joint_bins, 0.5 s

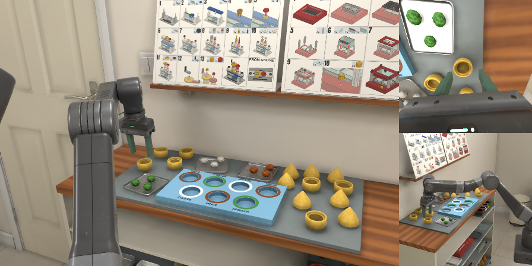R joints -21 54 31 -3 90 33, 743 182 902, 10 -2 -99, 21 98 0, 58. Torso joints 266. Base. Camera -307 -278 1385, 91 22 -35, 22 -98 -4

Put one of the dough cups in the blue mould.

130 129 143 128 113 127 126 128 128 128 128
